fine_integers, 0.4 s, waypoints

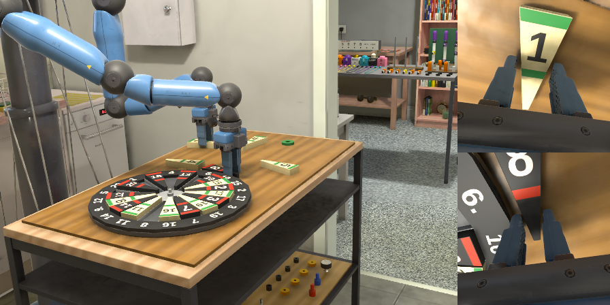R 611 87 36, 0 0 -100, 20 98 0, 24. L 355 338 36, 0 0 -100, -10 100 0, 42. Base. Camera 1438 -1265 569, -50 81 -29, 86 51 -5
61084,8701,3613,-3216,-31229,15,2442,35475,33767,3582,1518,-31367,-64,4232,0,0,0

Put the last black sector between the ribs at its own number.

61121,8715,3570,-3219,-31233,10,1363,35464,33764,3530,1522,-31369,-65,2732,1,-5,-2
